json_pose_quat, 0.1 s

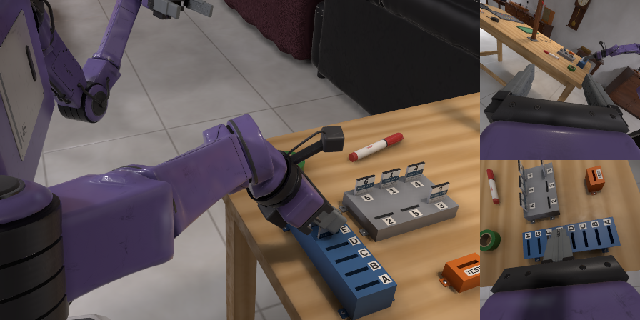R 548 -197 74, 68 15 -72, 21 -98 0, 3. L 410 437 166, 61 -79 -7, -76 -61 22, 94. Camera 330 -683 547, 14 80 -58, 99 -17 1
{"right": {"position": [0.548, -0.197, 0.074], "rotation": [0.041, -0.922, -0.098, -0.373], "gripper": 0.003}, "left": {"position": [0.410, 0.437, 0.166], "rotation": [0.366, 0.688, -0.246, 0.576], "gripper": 0.094}}

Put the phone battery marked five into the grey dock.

{"right": {"position": [0.551, -0.196, 0.115], "gripper": 0.000}, "left": {"position": [0.409, 0.437, 0.166], "rotation": [0.365, 0.688, -0.246, 0.577]}}
